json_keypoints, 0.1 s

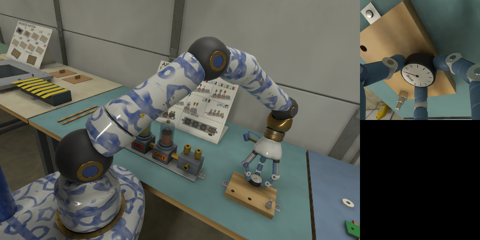R 435 -348 44, -29 0 -96, 48 -86 -14, 38, tips 0 -28 146, 23 13 146, -22 14 146. Base. Camera -152 -301 510, 80 36 -48, 47 -87 13
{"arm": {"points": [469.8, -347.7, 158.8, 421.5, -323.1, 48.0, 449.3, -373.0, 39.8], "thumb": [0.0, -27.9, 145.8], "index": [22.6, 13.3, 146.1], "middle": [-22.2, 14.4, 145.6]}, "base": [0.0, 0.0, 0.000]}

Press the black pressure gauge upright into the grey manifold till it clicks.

{"arm": {"points": [469.5, -347.4, 164.3, 424.5, -329.2, 52.5, 445.1, -366.3, 46.4], "thumb": [0.0, -1.9, 133.4], "index": [-9.7, -5.8, 125.5], "middle": [7.5, -3.9, 126.5]}, "base": [0.0, -0.2, 0.000]}
